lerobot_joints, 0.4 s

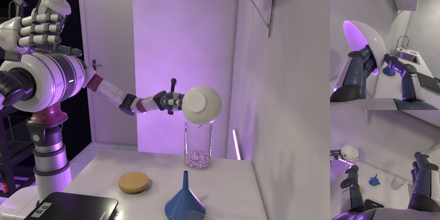R joints 143 106 93 130 88 55 -93, 438 -430 464, 98 20 -9, 22 -89 40, 126, tips 0 -75 145, 23 74 147, 0 74 147, -23 74 147. L joints 54 16 133 85 -70 -16 38, 674 -93 236, 47 -86 21, -88 -45 13, 0, tips 0 5 142, 23 -16 147, 0 -10 146, -23 -14 145. Torso joints 225. Camera 782 -1002 487, -18 94 -29, 98 18 0
{"right_j1.pos": 142.8, "right_j2.pos": 105.9, "right_j3.pos": 93.1, "right_j4.pos": 130.1, "right_j5.pos": 88.3, "right_j6.pos": 55.4, "right_j7.pos": -92.9, "right_grip.pos": 100, "right_thumb_x.pos": 0.0, "right_thumb_y.pos": -75.3, "right_thumb_z.pos": 145.1, "right_index_x.pos": 23.0, "right_index_y.pos": 73.6, "right_index_z.pos": 146.7, "right_middle_x.pos": 0.0, "right_middle_y.pos": 73.6, "right_middle_z.pos": 146.7, "right_ring_x.pos": -23.0, "right_ring_y.pos": 73.6, "right_ring_z.pos": 146.7, "left_j1.pos": 54.0, "left_j2.pos": 15.8, "left_j3.pos": 132.7, "left_j4.pos": 85.4, "left_j5.pos": -70.2, "left_j6.pos": -16.3, "left_j7.pos": 38.4, "left_grip.pos": 0, "left_thumb_x.pos": 0.0, "left_thumb_y.pos": 4.8, "left_thumb_z.pos": 142.1, "left_index_x.pos": 23.0, "left_index_y.pos": -15.7, "left_index_z.pos": 147.2, "left_middle_x.pos": 0.0, "left_middle_y.pos": -9.9, "left_middle_z.pos": 146.4, "left_ring_x.pos": -23.0, "left_ring_y.pos": -13.8, "left_ring_z.pos": 144.9, "t1.pos": 224.7}

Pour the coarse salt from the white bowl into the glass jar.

{"right_j1.pos": 142.8, "right_j2.pos": 105.9, "right_j3.pos": 93.1, "right_j4.pos": 130.2, "right_j5.pos": 88.3, "right_j6.pos": 55.4, "right_j7.pos": -92.9, "right_grip.pos": 100, "right_thumb_x.pos": 0.0, "right_thumb_y.pos": -75.3, "right_thumb_z.pos": 145.1, "right_index_x.pos": 23.0, "right_index_y.pos": 73.6, "right_index_z.pos": 146.8, "right_middle_x.pos": 0.0, "right_middle_y.pos": 73.6, "right_middle_z.pos": 146.8, "right_ring_x.pos": -23.0, "right_ring_y.pos": 73.6, "right_ring_z.pos": 146.8, "left_j1.pos": 49.6, "left_j2.pos": 12.6, "left_j3.pos": 138.5, "left_j4.pos": 83.6, "left_j5.pos": -60.4, "left_j6.pos": -18.7, "left_j7.pos": 27.2, "left_grip.pos": 0, "left_thumb_x.pos": 0.0, "left_thumb_y.pos": -19.3, "left_thumb_z.pos": 127.0, "left_index_x.pos": 23.0, "left_index_y.pos": 3.5, "left_index_z.pos": 138.6, "left_middle_x.pos": 0.0, "left_middle_y.pos": 7.8, "left_middle_z.pos": 137.6, "left_ring_x.pos": -23.0, "left_ring_y.pos": -1.4, "left_ring_z.pos": 140.1, "t1.pos": 224.9}
